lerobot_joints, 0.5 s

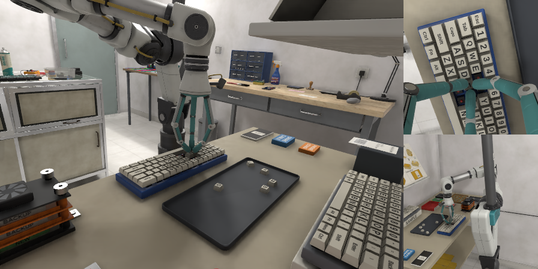R joints -28 110 30 120 -78 78 -94, 404 -316 54, 0 0 -100, 69 -73 0, 7, tips 0 -11 199, 8 5 199, -8 4 199. Torso joints 280. Base. Camera 801 -766 300, -60 73 -33, 76 65 7
{"j1.pos": -27.8, "j2.pos": 110.4, "j3.pos": 30.1, "j4.pos": 119.6, "j5.pos": -77.5, "j6.pos": 77.7, "j7.pos": -94.4, "grip.pos": 4, "thumb_x.pos": 0.0, "thumb_y.pos": -11.0, "thumb_z.pos": 199.4, "index_x.pos": 8.2, "index_y.pos": 4.7, "index_z.pos": 199.3, "middle_x.pos": -8.3, "middle_y.pos": 4.5, "middle_z.pos": 199.4, "t1.pos": 280.4, "forward.pos": 0.0, "left.pos": 0.0, "turn_left.pos": 0.0}

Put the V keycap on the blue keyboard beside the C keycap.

{"j1.pos": -39.3, "j2.pos": 126.5, "j3.pos": 37.3, "j4.pos": 108.0, "j5.pos": -69.5, "j6.pos": 70.4, "j7.pos": -94.9, "grip.pos": 15, "thumb_x.pos": 0.0, "thumb_y.pos": -18.4, "thumb_z.pos": 199.7, "index_x.pos": 15.9, "index_y.pos": 9.5, "index_z.pos": 199.4, "middle_x.pos": -16.0, "middle_y.pos": 9.2, "middle_z.pos": 199.6, "t1.pos": 281.5, "forward.pos": 0.0, "left.pos": 0.0, "turn_left.pos": 0.0}
